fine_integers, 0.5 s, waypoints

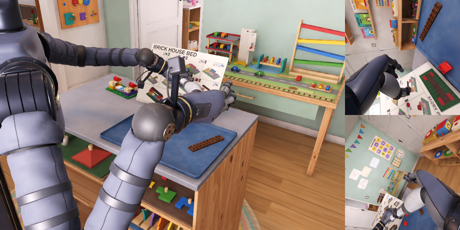R 443 -242 1174, 40 92 3, 90 -39 -19, 96, tips 15 -12 123, 21 106 124, 4 106 125, -13 107 122, -28 104 102. L 638 220 949, 70 31 -64, -41 91 0, 28, tips 15 -17 124, 15 -77 126, 6 -43 74, -10 -40 66, -22 -40 59. Base. Camera 123 -782 1421, 36 80 -47, 92 -40 2
44289,-24224,117426,-15275,-8039,-13828,9600,1495,-1205,12306,2111,10564,12424,395,10632,12533,-1254,10667,12163,-2813,10436,10223,63839,21974,94931,-4774,22288,2235,2836,1507,-1659,12406,1535,-7676,12554,583,-4315,7400,-988,-4004,6612,-2159,-3965,5949,0,0,0

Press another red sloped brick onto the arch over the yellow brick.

44292,-24211,117412,-15269,-8032,-13831,9600,1492,-1200,12307,2112,10562,12425,393,10631,12533,-1256,10666,12164,-2814,10435,10224,63815,21919,83936,-4762,22277,2219,2971,1521,-1567,12406,1536,-7772,12549,557,-4319,7421,-990,-4010,6682,-2137,-3976,5950,4,1,-1
